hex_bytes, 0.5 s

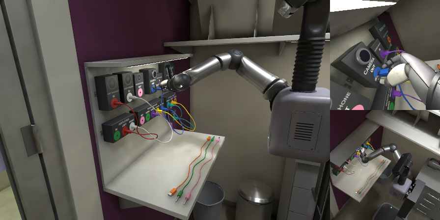R -45 176 953, -87 24 44, 48 16 86, 18, tips 13 19 104, 13 61 105, 5 37 60, -8 34 55. Base. Camera 534, -1 30 96, 100 4 0

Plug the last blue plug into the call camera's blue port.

7FF81B7F1800800800C4F80080080080B7DD8037FF80082E7F4808807800800800
